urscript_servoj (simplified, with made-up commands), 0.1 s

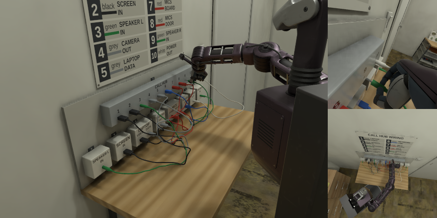R joints 109 -5 -113 51 -102 70 -66, 676 65 1058, 29 29 -91, 71 -71 0, 1, tips 15 28 91, 16 46 92, 6 37 53, -9 37 46, -19 35 43. Torso joints 626. Base. Camera -424 430 1422, 90 -18 -40, -21 -98 -5
servoj([1.9101, -0.0863, -1.9755, 0.8931, -1.7731, 1.2268, -1.1606])
rq_move(252)
set_thumb([0.015, 0.028, 0.091])
set_index([0.016, 0.046, 0.092])
set_middle([0.006, 0.037, 0.053])
set_ring([-0.009, 0.037, 0.046])
set_little([-0.019, 0.035, 0.043])
set_torso([0.626])
set_base([0.000, 0.000, 0.0000])

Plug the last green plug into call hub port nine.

servoj([1.8781, -0.1145, -1.9291, 0.8194, -1.8067, 1.2438, -1.2019])
rq_move(255)
set_thumb([0.015, 0.040, 0.085])
set_index([0.019, 0.034, 0.083])
set_ring([-0.009, 0.037, 0.047])
set_little([-0.018, 0.035, 0.043])
set_base([0.000, 0.000, -0.0003])
